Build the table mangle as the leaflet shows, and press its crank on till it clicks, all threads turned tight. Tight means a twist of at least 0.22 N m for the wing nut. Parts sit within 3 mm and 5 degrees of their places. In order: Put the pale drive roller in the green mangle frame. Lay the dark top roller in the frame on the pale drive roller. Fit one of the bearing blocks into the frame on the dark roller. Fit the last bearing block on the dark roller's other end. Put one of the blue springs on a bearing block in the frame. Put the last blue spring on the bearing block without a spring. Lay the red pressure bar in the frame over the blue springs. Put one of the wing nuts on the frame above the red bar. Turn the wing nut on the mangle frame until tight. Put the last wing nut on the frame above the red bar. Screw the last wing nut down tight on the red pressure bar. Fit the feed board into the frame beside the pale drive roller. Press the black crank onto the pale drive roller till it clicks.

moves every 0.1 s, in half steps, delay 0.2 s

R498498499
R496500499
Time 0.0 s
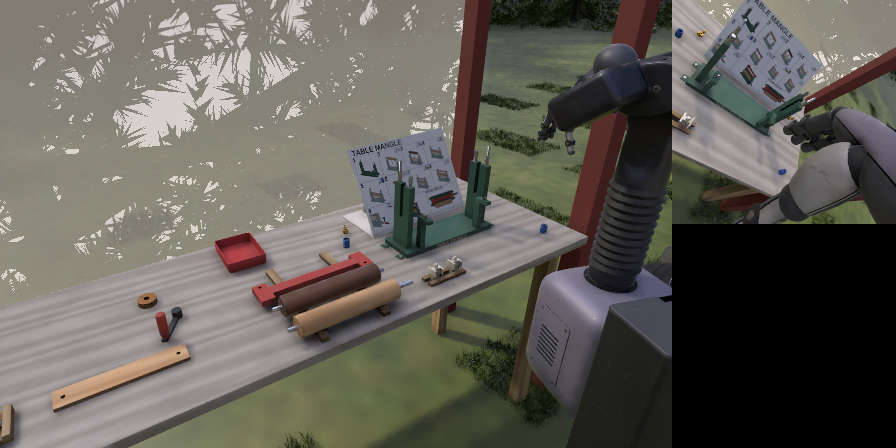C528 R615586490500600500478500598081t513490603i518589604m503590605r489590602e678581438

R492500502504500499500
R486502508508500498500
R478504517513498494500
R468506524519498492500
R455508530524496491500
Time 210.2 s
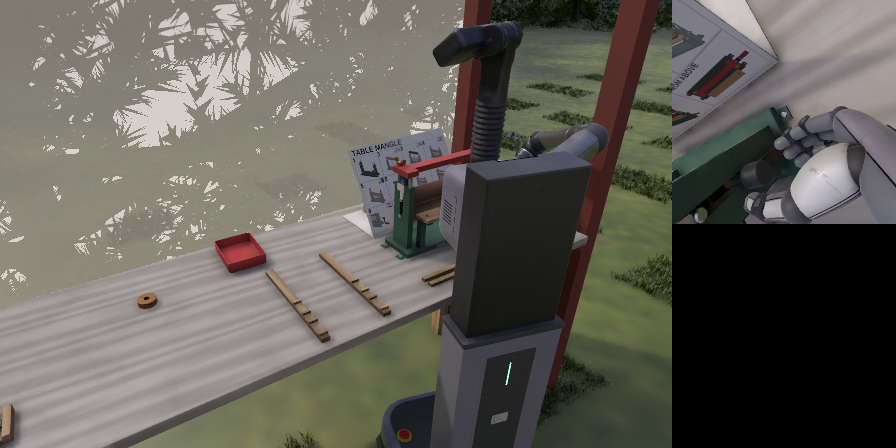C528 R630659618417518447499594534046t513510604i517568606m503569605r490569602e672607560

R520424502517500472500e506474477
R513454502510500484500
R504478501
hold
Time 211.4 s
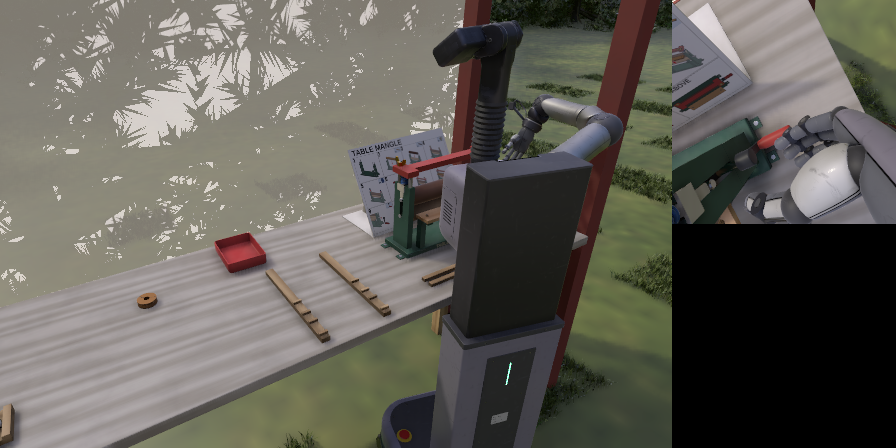C528 R636641619426548452523584548046t513510604i517568606m503569605r490569602e675599553

hold
hold
hold
hold
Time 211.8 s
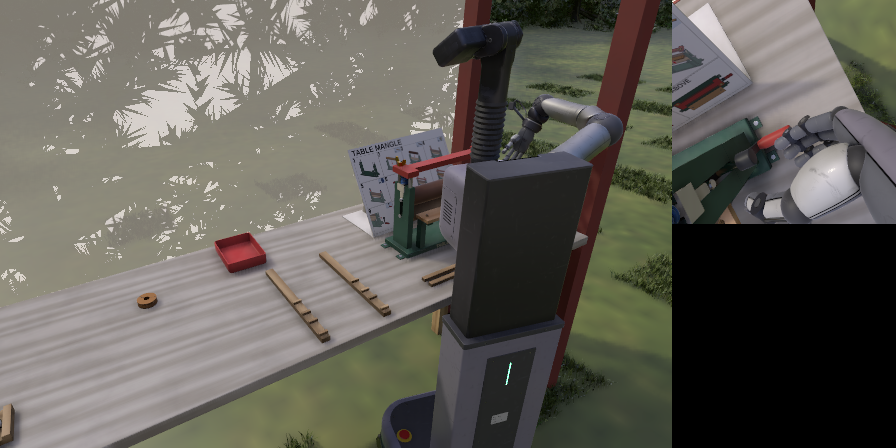C528 R636641619426548452523584548046t513510604i517568606m503569605r490569602e675599553

done
